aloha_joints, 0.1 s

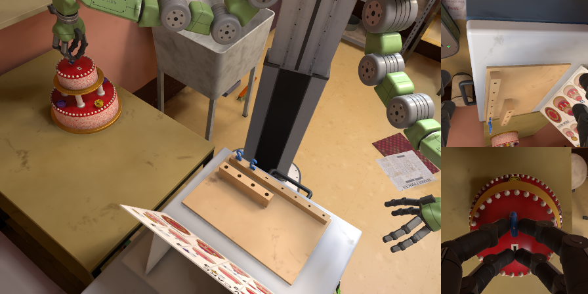R joints 62 38 57 16 124 127 -87, 326 -755 262, -10 -23 -97, -92 39 0, 6, tips 19 -11 147, 18 11 147, -18 7 147, -18 -7 147. L joints 32 27 43 31 157 147 -96, 577 343 160, 10 -58 -81, 95 -19 25, 126, tips 19 74 146, 18 -74 146, -18 -74 146, -18 74 146. Torso joints 796. Base. Camera 1152 -87 990, -63 -9 -77, -26 96 10
[0.556, 0.474, 0.755, 0.541, 2.734, 2.560, -1.672, 1.00, 0.019, 0.074, 0.146, 0.018, -0.074, 0.146, -0.018, -0.074, 0.146, -0.018, 0.074, 0.146, 1.080, 0.668, 0.993, 0.278, 2.159, 2.217, -1.521, 0.05, 0.019, -0.011, 0.147, 0.018, 0.011, 0.147, -0.018, 0.007, 0.147, -0.018, -0.007, 0.147, 0.796, 0.000, 0.000, 0.000]

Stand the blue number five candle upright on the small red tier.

[0.555, 0.473, 0.755, 0.542, 2.734, 2.560, -1.672, 1.00, 0.019, 0.075, 0.146, 0.018, -0.074, 0.146, -0.018, -0.074, 0.146, -0.018, 0.074, 0.146, 1.082, 0.686, 0.994, 0.266, 2.151, 2.229, -1.530, 0.00, 0.019, -0.004, 0.144, 0.018, 0.001, 0.143, -0.018, -0.001, 0.143, -0.018, 0.001, 0.143, 0.796, 0.000, 0.000, 0.000]
